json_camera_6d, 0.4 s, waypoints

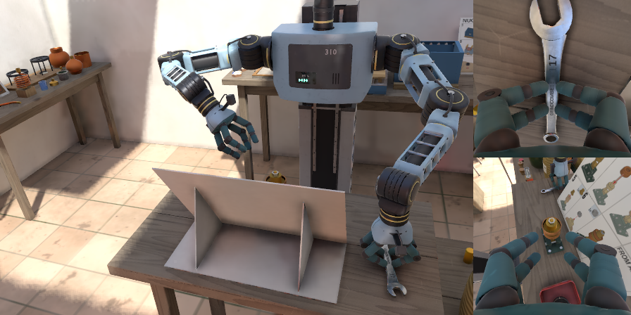R 23 -30 1071, 67 74 -6, -57 45 -69, 39, tips 19 -28 131, 19 28 131, -19 27 131, -19 -27 131. L 356 249 925, 9 86 50, -99 1 16, 8, tips 19 12 109, 19 -12 109, -19 -12 109, -19 11 109. Base. Camera 1503, -9 -86 -50
{"right": {"position": [0.023, -0.030, 1.071], "rotation": [0.482, -0.494, -0.723, -0.568, 0.452, -0.688], "gripper": 0.039, "thumb": [0.019, -0.028, 0.131], "index": [0.019, 0.028, 0.131], "middle": [-0.019, 0.027, 0.131], "ring": [-0.019, -0.027, 0.131]}, "left": {"position": [0.356, 0.249, 0.925], "rotation": [-0.131, 0.507, -0.852, -0.988, 0.009, 0.157], "gripper": 0.008, "thumb": [0.019, 0.012, 0.109], "index": [0.019, -0.012, 0.109], "middle": [-0.019, -0.012, 0.109], "ring": [-0.019, 0.011, 0.109]}, "base": [0.000, 0.000, 0.000]}

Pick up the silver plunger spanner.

{"right": {"position": [0.022, -0.031, 1.072], "rotation": [0.477, -0.491, -0.729, -0.577, 0.451, -0.681], "gripper": 0.039, "thumb": [0.019, -0.028, 0.131], "index": [0.019, 0.027, 0.131], "middle": [-0.019, 0.027, 0.131], "ring": [-0.019, -0.027, 0.131]}, "left": {"position": [0.352, 0.208, 0.908], "rotation": [-0.130, 0.507, -0.852, -0.988, 0.010, 0.157], "gripper": 0.000, "thumb": [0.019, 0.006, 0.104], "index": [0.019, -0.002, 0.101], "middle": [-0.019, -0.002, 0.101], "ring": [-0.019, 0.002, 0.102]}, "base": [0.000, 0.000, 0.000]}
